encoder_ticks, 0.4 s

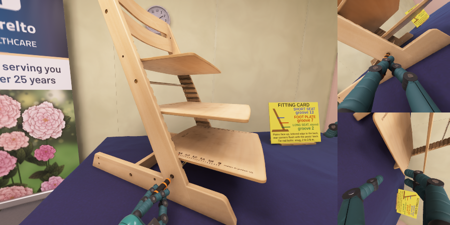R joints 33 104 -51 120 -1 -12 96, 491 -389 240, 83 25 -49, 47 15 87, 46, tips 0 -32 145, 12 31 147, -12 31 146. L joints 21 19 -45 87 93 22 -20, 524 14 79, 90 -44 1, -33 -68 -65, 0, tips 0 -7 147, 12 -7 155, -12 -34 157. Torso joints 484. Base. Head 0 9. Camera 200 0 361, 99 0 -15, 0 -100 0
2419,3229,1463,3416,2038,1910,3143,46,0,-32,145,12,31,147,-12,31,146,2286,2268,1538,3040,3109,2300,1819,0,0,-7,147,12,-7,155,-12,-34,157,484,0,0,2048,2047,2146

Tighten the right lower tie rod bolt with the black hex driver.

2430,3223,1452,3410,2052,1912,3127,46,0,-32,145,12,31,147,-12,31,147,2312,2272,1530,3005,3071,2299,1797,0,0,-40,122,12,-16,157,-12,26,139,484,0,0,2048,2047,2146
